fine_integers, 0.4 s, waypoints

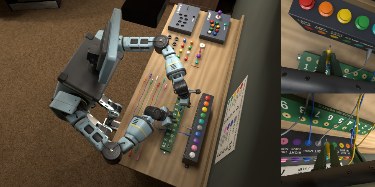R 611 -27 122, 62 33 -71, -54 84 -7, 10. L 663 115 103, 38 6 -92, 11 -99 -2, 11. Base. Camera 612 -593 1396, -18 45 -87, 93 36 -1
61066,-2734,12178,-7022,22686,1858,1049,66253,11494,10320,-30406,-1636,-5989,1099,0,0,0

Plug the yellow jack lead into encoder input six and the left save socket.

61526,-2227,8015,-5492,21847,2630,0,68053,11194,6517,-30704,52,-6110,47,19,-4,-1
